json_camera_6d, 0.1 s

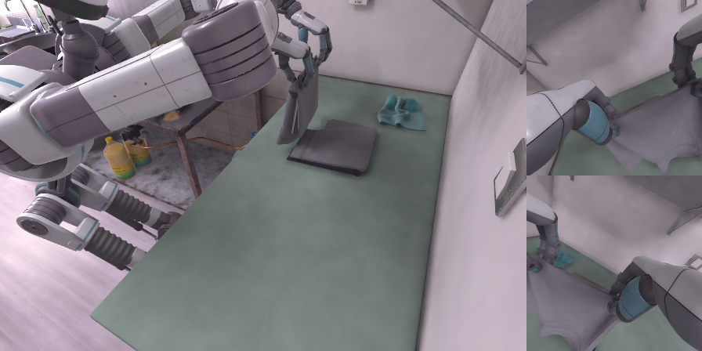R 112 -299 914, 24 67 70, 90 10 -41, 3, tips 22 47 152, 30 71 154, 5 71 153. L 186 -416 1042, 15 83 53, -91 -10 40, 2, tips 23 -50 152, 30 -72 154, 6 -72 154. Base. Camera 697, -5 -73 -68
{"right": {"position": [0.112, -0.299, 0.914], "rotation": [0.352, -0.731, 0.585, 0.904, 0.104, -0.414], "gripper": 0.003, "thumb": [0.022, 0.047, 0.152], "index": [0.030, 0.071, 0.154], "middle": [0.005, 0.071, 0.153]}, "left": {"position": [0.186, -0.416, 1.042], "rotation": [-0.388, 0.545, -0.743, -0.910, -0.098, 0.403], "gripper": 0.002, "thumb": [0.023, -0.050, 0.152], "index": [0.030, -0.072, 0.154], "middle": [0.006, -0.072, 0.154]}, "base": [0.000, 0.000, 0.000]}

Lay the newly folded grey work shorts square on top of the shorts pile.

{"right": {"position": [0.118, -0.288, 0.921], "rotation": [0.354, -0.733, 0.581, 0.908, 0.121, -0.401], "gripper": 0.000, "thumb": [0.023, 0.061, 0.147], "index": [0.030, 0.060, 0.150], "middle": [0.006, 0.068, 0.152]}, "left": {"position": [0.192, -0.406, 1.049], "rotation": [-0.386, 0.546, -0.744, -0.914, -0.115, 0.390], "gripper": 0.000, "thumb": [0.024, -0.062, 0.147], "index": [0.030, -0.062, 0.150], "middle": [0.006, -0.068, 0.151]}, "base": [0.000, 0.000, 0.000]}
